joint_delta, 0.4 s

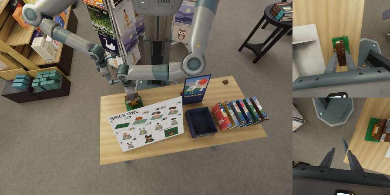R joints 52 64 -102 130 -136 69 -38, 334 -319 128, 0 0 -100, 91 42 0, 52. L joints 55 -1 -94 85 -125 85 24, 455 -137 118, 1 0 -100, -91 -42 -1, 31. Torso joints 918. Base. Camera 862 59 910, -46 -10 -88, -12 99 -5

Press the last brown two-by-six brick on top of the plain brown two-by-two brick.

R499500500500499500500500 L499500499499500500500521 B500500500
